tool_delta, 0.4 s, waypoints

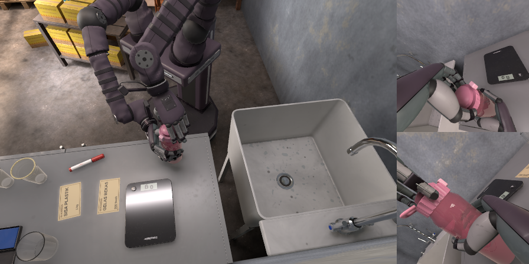R -53 737 379, 95 4 -30, -30 1 -95, 25, tips 16 16 138, 21 60 139, 4 52 140, -12 62 135, -27 78 120. L -89 638 386, -1 100 1, -56 -1 83, 57, tips 18 -5 140, 21 -77 141, 3 -78 141, -13 -71 136, -27 -71 121. Camera 842, 1 86 52, 100 -2 0

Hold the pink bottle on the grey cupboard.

R500499499500500499486t500529495i498479493m500487494r501492497l500497501 L498502503502499592485t499454488i499528492m501517495r501505499l500500500
